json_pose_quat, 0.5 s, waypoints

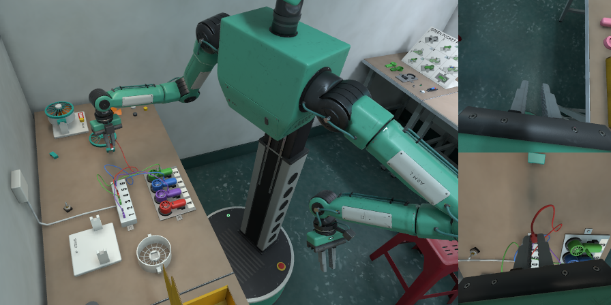R 406 -495 159, 2 9 -100, -99 10 -1, 11. L 167 438 193, 20 51 -84, 93 -37 -1, 22. Base. Camera 795 531 1126, -54 -49 -69, -73 67 9
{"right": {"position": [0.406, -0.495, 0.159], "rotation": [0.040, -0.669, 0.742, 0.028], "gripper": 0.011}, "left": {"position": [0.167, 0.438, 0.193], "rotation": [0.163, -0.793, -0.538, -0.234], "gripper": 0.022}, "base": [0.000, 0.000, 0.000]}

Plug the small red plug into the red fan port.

{"right": {"position": [0.361, -0.442, 0.192], "rotation": [-0.020, -0.777, 0.628, -0.035], "gripper": 0.000}, "left": {"position": [0.166, 0.438, 0.193], "rotation": [0.162, -0.793, -0.538, -0.234]}}
